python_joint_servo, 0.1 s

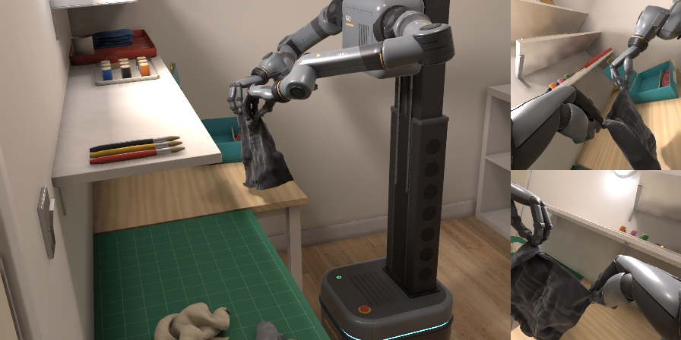R joints 29 56 -60 126 -6 -46 87, 537 -29 1049, 35 38 -86, 88 18 43, 0, tips 15 42 124, 24 50 125, 6 50 125, -13 47 121. L joints 35 89 -46 125 117 -17 -35, 536 160 1082, 26 -39 -89, -49 74 -46, 0, tips 14 -46 120, 24 -54 124, 6 -56 124, -13 -50 121. Torso joints 756. Base. Camera 970 1757 1581, -24 -90 -38, -96 28 -6
right.servo_j([0.508, 0.977, -1.040, 2.197, -0.113, -0.811, 1.516])
right.gripper.move(0.000)
right.move_thumb(0.015, 0.042, 0.124)
right.move_index(0.024, 0.050, 0.125)
right.move_middle(0.006, 0.050, 0.125)
right.move_ring(-0.013, 0.047, 0.121)
left.servo_j([0.617, 1.551, -0.801, 2.190, 2.037, -0.296, -0.617])
left.gripper.move(0.000)
left.move_thumb(0.014, -0.046, 0.120)
left.move_index(0.024, -0.054, 0.124)
left.move_middle(0.006, -0.056, 0.124)
left.move_ring(-0.013, -0.050, 0.121)
torso.move(0.756)
base.move(0.000, 0.000, 0.000)

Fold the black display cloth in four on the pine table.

right.servo_j([0.486, 0.978, -1.037, 2.246, -0.196, -0.897, 1.515])
right.move_thumb(0.020, 0.072, 0.111)
right.move_index(0.022, 0.034, 0.117)
right.move_middle(0.006, 0.041, 0.121)
left.servo_j([0.590, 1.519, -0.746, 2.144, 2.108, -0.400, -0.710])
left.move_thumb(0.019, -0.063, 0.113)
left.move_index(0.023, -0.042, 0.118)
left.move_middle(0.006, -0.049, 0.121)
